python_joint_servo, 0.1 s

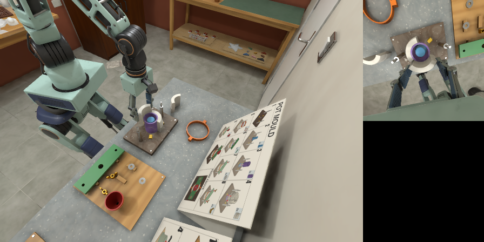R joints 35 11 26 125 -8 46 14, 389 -78 966, -1 -1 -100, -32 -95 1, 78. Torso joints 344. Base. Camera 602 -495 1482, -8 61 -79, 98 20 6
arm.servo_j([0.616, 0.192, 0.446, 2.174, -0.131, 0.807, 0.237])
arm.gripper.move(0.078)
torso.move(0.344)
base.move(0.000, 0.000, 0.000)

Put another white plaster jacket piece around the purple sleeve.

arm.servo_j([0.599, 0.237, 0.433, 2.194, -0.164, 0.745, 0.268])
arm.gripper.move(0.072)
